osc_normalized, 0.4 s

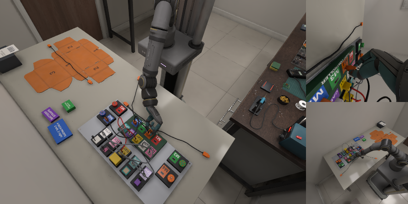R 520 326 51, 71 9 -70, -10 99 4, 6, tips 16 26 104, 13 51 106, 5 38 53. Base. Camera 748 511 696, -45 -36 -82, -67 74 5

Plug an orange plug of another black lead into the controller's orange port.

[0.000, -0.002, -0.009, 0.034, 0.004, -0.020, 1.00, -0.001, 0.014, -0.004, 0.000, -0.020, -0.008, 0.000, 0.000, 0.000, 0.000, 0.000, 0.000]
